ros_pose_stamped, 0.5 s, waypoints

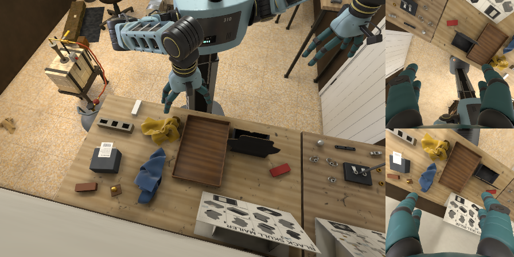R 506 -234 538, 0 0 -100, 0 100 0, 112, tips 19 -66 131, 19 66 131, -19 66 131, -19 -66 131. L 493 218 597, 0 0 -100, 0 -100 0, 112, tips 19 66 131, 19 -66 131, -19 -66 131, -19 66 131. Base. Camera 862 -304 1054, -45 11 -89, 26 97 -1
right_pose: {position: {x: 0.5057, y: -0.2336, z: 0.5385}, orientation: {x: 0.000, y: -1.000, z: 0.000, w: 0.001}}
right_gripper: {position: 0.1117}
right_thumb: {thumb_x: 0.0186, thumb_y: -0.0658, thumb_z: 0.1312}
right_index: {index_x: 0.0186, index_y: 0.0657, index_z: 0.1312}
right_middle: {middle_x: -0.0186, middle_y: 0.0657, middle_z: 0.1312}
right_ring: {ring_x: -0.0186, ring_y: -0.0657, ring_z: 0.1312}
left_pose: {position: {x: 0.4928, y: 0.2180, z: 0.5972}, orientation: {x: -1.000, y: 0.000, z: 0.001, w: 0.000}}
left_gripper: {position: 0.1117}
left_thumb: {thumb_x: 0.0185, thumb_y: 0.0661, thumb_z: 0.1310}
left_index: {index_x: 0.0186, index_y: -0.0661, index_z: 0.1310}
left_middle: {middle_x: -0.0186, middle_y: -0.0661, middle_z: 0.1310}
left_ring: {ring_x: -0.0186, ring_y: 0.0661, ring_z: 0.1310}
base: {forward: 0.0000, left: 0.0000, turn_left: 0.000}

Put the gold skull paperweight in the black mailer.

right_pose: {position: {x: 0.5332, y: -0.2145, z: 0.4930}, orientation: {x: 0.015, y: -0.996, z: -0.081, w: -0.024}}
right_gripper: {position: 0.0909}
right_thumb: {thumb_x: 0.0186, thumb_y: -0.0538, thumb_z: 0.1312}
right_index: {index_x: 0.0186, index_y: 0.0537, index_z: 0.1312}
right_middle: {middle_x: -0.0186, middle_y: 0.0537, middle_z: 0.1312}
right_ring: {ring_x: -0.0186, ring_y: -0.0537, ring_z: 0.1312}
left_pose: {position: {x: 0.4933, y: 0.2185, z: 0.5970}, orientation: {x: -1.000, y: 0.000, z: 0.001, w: 0.000}}
